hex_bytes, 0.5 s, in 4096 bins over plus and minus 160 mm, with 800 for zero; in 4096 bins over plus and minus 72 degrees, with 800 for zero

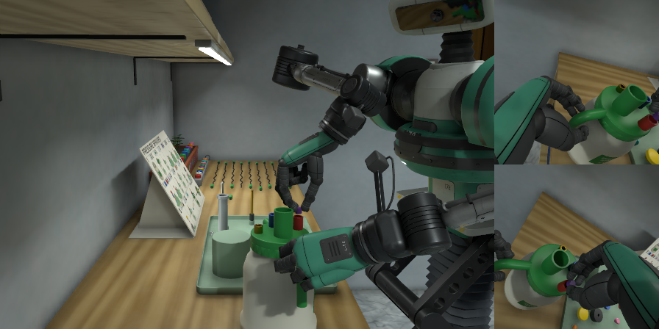R 97 234 784, 2 100 1, -98 1 19, 4, tips 15 38 124, 24 57 125, 7 57 126, -10 41 61, -21 40 55. L 89 295 673, -15 59 79, 97 -7 24, 21, tips 15 -29 124, 24 -65 125, 6 -65 125, -10 -41 66, -22 -39 60. Base. Camera 474, 0 20 98, 100 -1 0

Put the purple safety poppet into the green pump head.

7F27FE82D800800800FFF800800800800800800800800800800800800800800800800800800800800800CA1800800800800800800800800800800800800800800800800800800
